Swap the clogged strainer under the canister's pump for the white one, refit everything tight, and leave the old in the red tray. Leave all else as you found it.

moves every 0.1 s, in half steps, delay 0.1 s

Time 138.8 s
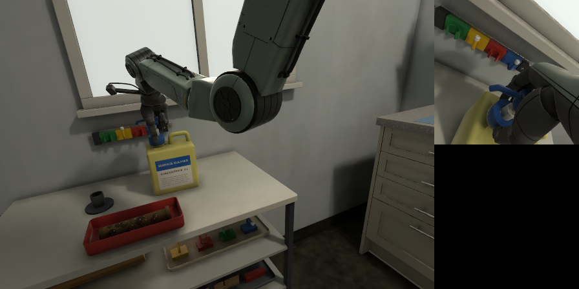C520 R442552431500600500493500600045t517524648i532587650m509589649r487550570e509514344

R504498499500546500500
R504498499501544498500t509529493m499485496r500502499
R504496499501532498500
R503498499500488500500t514529493i496485497
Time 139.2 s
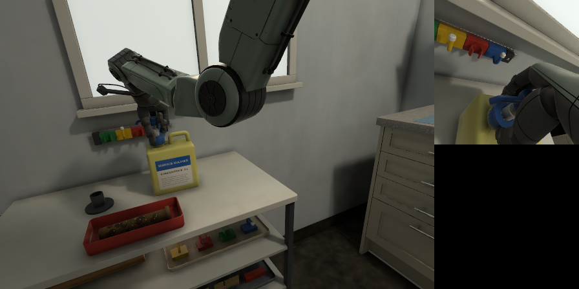C520 R442552431500600500521500598044t513525648i533586650m509590650r487551568e505511346

hold
R504498499499494502500t515530493
hold
hold
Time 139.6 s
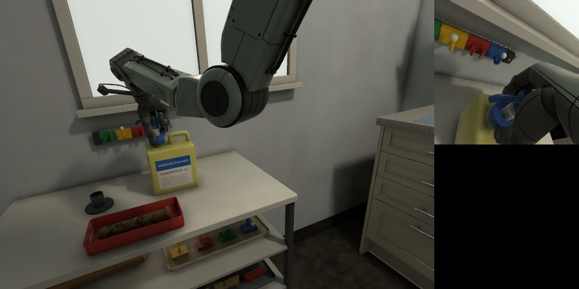C520 R442552431500600500514500599045t516524648i532587650m509589650r487552568e506512345

Rt508519497i497490498m499491498
R502498501499504497500t501503500i500498500m500498500
Rt500499500i500501500m500501500
R501500498
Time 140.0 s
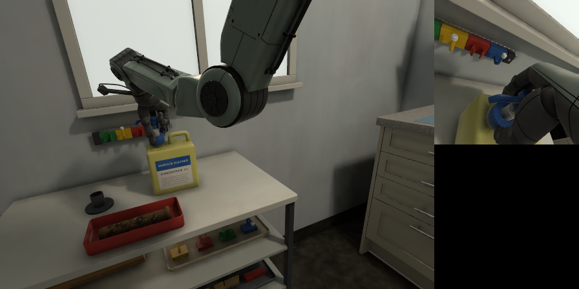C520 R442552431500600500515500599046t516523648i532587650m509589650r487552568e506512346

Rt501500500i500501500m500501500
R501498498i500501500m500501500
R500490500t501497500i500504500m500504500
R500476500501500503500t502493500i499508500m500508500r500498505
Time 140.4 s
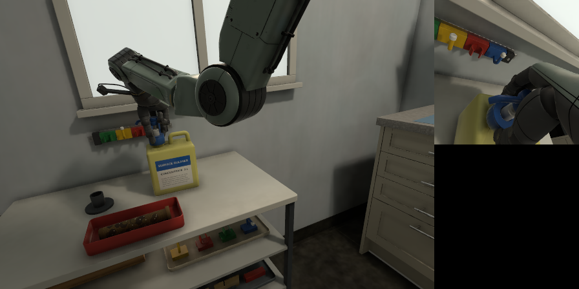C520 R442552431501600500516500599050t516522649i533589650m509591650r487552568e505512346

R500454500t502492500i498510500m500509500r500497508
R501436498t502494500i498506500m500505500r500497508
R500424500t502498500m500501500r500499506
R502422501m499499500r500500504
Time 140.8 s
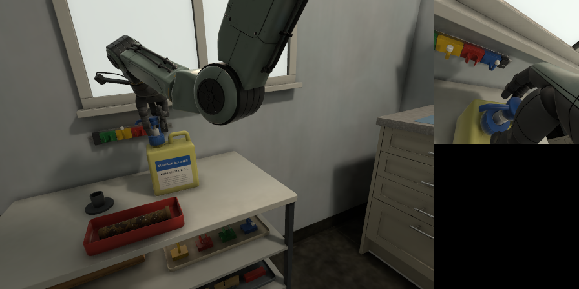C520 R442542431499600501516499599067t518514649i531599650m509600650r487549575e504511347

R508428501500500506500t501500500i500499500
R518440496502500518500m500499500
R533460484504500531500
R546478472506500543500
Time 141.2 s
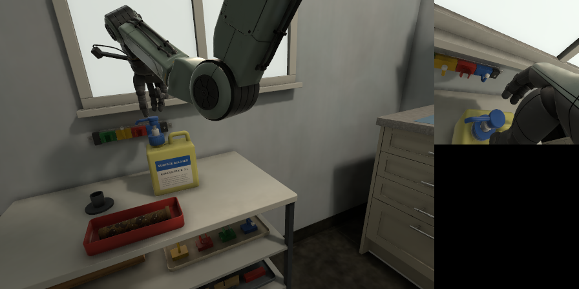C520 R444527431493600502516499599067t519514649i531599650m508599650r487549579e504510348

R549492458507500547500
R543502450505500544500
R538510446506498543500
R535510449505500540500
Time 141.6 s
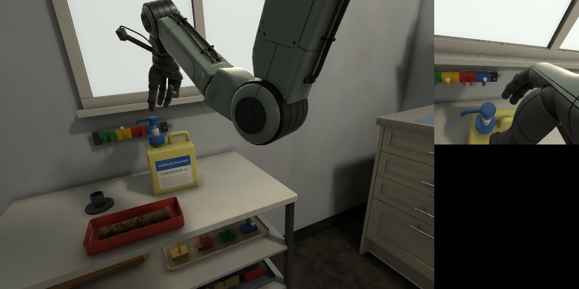C520 R453524421458590507516500599066t519514649i531598650m508599650r487549579e527522331

R534506453504500536500
R527504467503500527500
R517504481503500516500
R505502491502500507500
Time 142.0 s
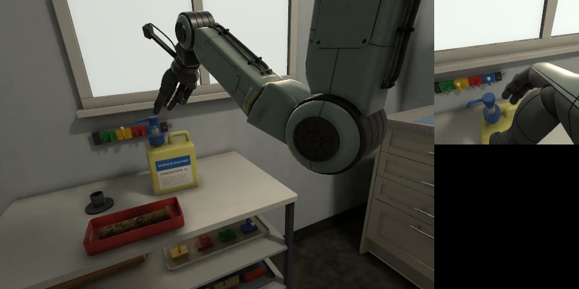C520 R459524412438578510515500599066t519514649i531598650m508599650r487549579e540524317

hold
hold
hold
hold
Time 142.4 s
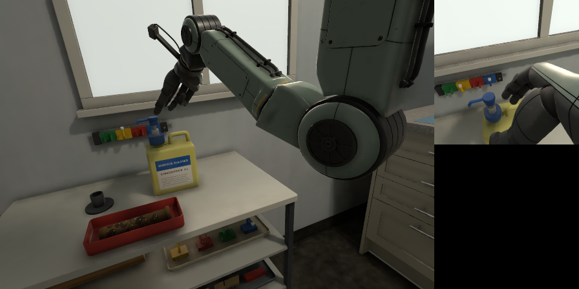C520 R459524412437577510516500599066t519514649i531598650m508599650r487549579e541524316

hold
hold
hold
hold
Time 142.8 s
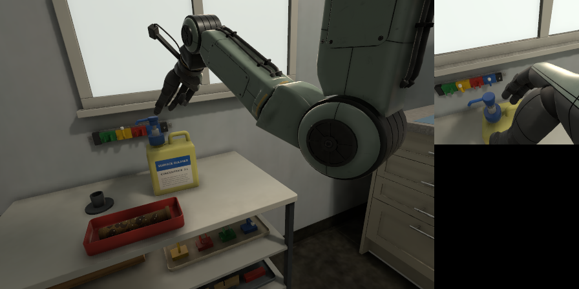C520 R459524412437577510515500599066t519514649i531598650m508599650r487549579e541524316

hold
hold
hold
hold
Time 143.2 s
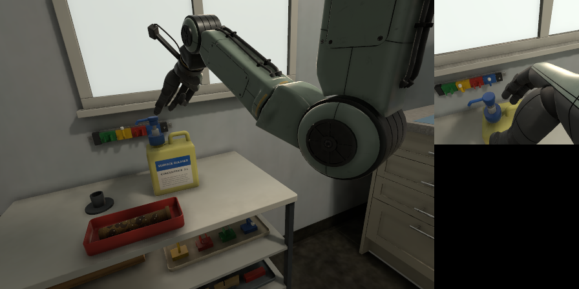C520 R459524412437577510515500599066t519514649i531598650m508599650r487549579e541524316

hold
hold
hold
hold
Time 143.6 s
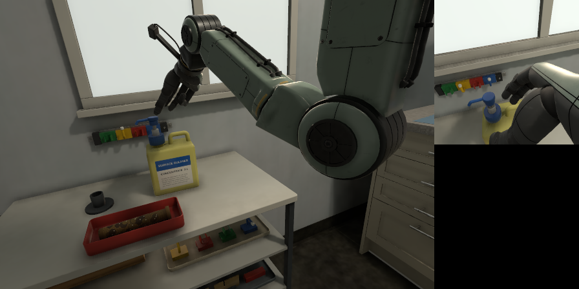C520 R459524412437577510515500599066t519514649i531598650m508599650r487549579e541524316

done
